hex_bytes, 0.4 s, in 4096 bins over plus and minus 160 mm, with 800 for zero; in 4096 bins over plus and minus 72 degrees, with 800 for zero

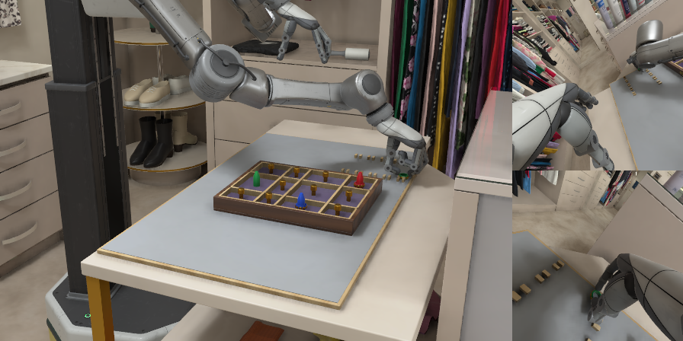R 352 543 1411, 0 100 0, 96 0 -29, 6, tips 17 34 122, 19 66 124, 7 47 76, -11 43 68. L 125 321 1723, 0 100 0, -98 0 20, 104, tips 9 10 133, 25 -112 135, 6 -113 135, -11 -113 131. Base. Camera 563, 0 35 94, 100 0 0

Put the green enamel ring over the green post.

7FE7FD7D6800800800FFF8008008008008008008008017D68008077D7800800800800800800000800800800800800800800800800800800800800800800
